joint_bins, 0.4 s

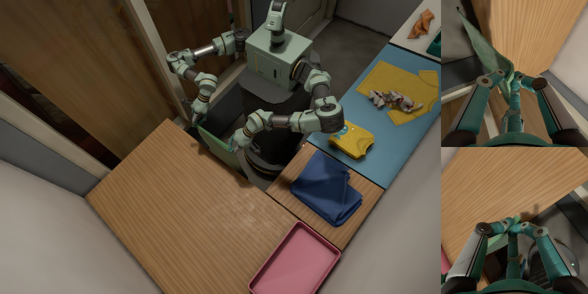R joints 92 33 -80 123 108 -129 -70, 530 -138 1049, 57 -10 -81, -78 -37 -50, 2, tips 0 -9 147, -3 6 143, -10 1 149. L joints 125 40 -124 122 89 -50 -51, 529 121 1049, 49 -32 -81, 81 50 29, 0, tips 0 4 148, 10 -7 148, -6 -3 147. Torso joints 358. Base. Camera 866 604 2204, -24 -41 -88, -67 73 -16

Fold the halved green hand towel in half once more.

129 128 127 130 129 128 130 69 128 128 128 128 128 128 128 128 128 129 129 128 130 127 127 130 77 128 128 128 128 128 128 128 128 128 128 188 127 128
